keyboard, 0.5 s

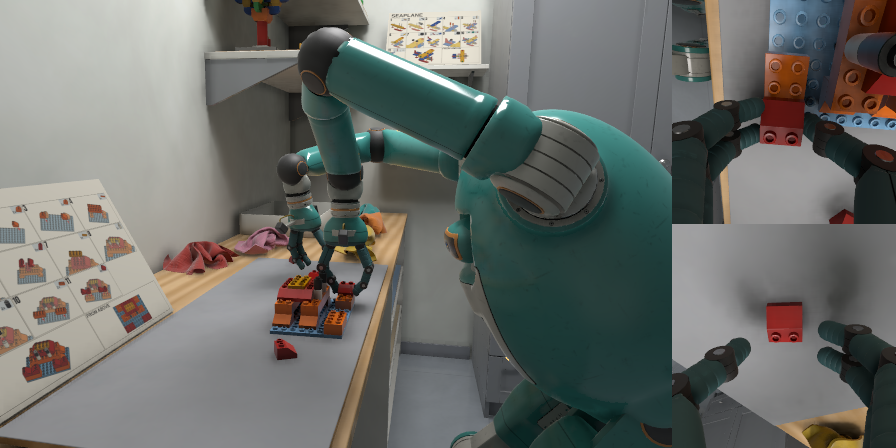R -49 283 1145, 22 97 12, -75 8 66, 52, tips 0 -35 145, 12 34 146, -12 34 146. L 24 287 964, 2 100 -1, -99 3 13, 25, tips 0 20 144, 12 -22 146, -12 -23 146. Base. Camera 338, 0 16 99, 100 -1 0

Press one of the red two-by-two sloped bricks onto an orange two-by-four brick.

R> f20 s2 x16 thumb 0 5 0 index 0 -6 0 middle 0 -3 0 L> r12 z10 thumb 0 28 10 index 0 -24 6 middle 0 -24 6
